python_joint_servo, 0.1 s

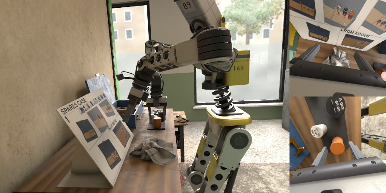R joints 108 11 -131 117 -89 50 12, 320 -47 59, 0 0 -100, -100 5 0, 68. L joints 116 71 -121 127 72 -65 57, 431 276 181, 42 -2 -91, -5 -100 0, 110. Torso joints 442. Base. Camera 310 1045 403, 7 -98 -19, -100 -5 -6
right.servo_j([1.884, 0.197, -2.281, 2.043, -1.560, 0.868, 0.205])
right.gripper.move(0.068)
left.servo_j([2.023, 1.231, -2.104, 2.212, 1.257, -1.140, 0.995])
left.gripper.move(0.110)
torso.move(0.442)
base.move(0.000, 0.000, 0.000)

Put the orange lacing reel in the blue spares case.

right.servo_j([1.836, 0.211, -2.270, 2.030, -1.608, 0.889, 0.215])
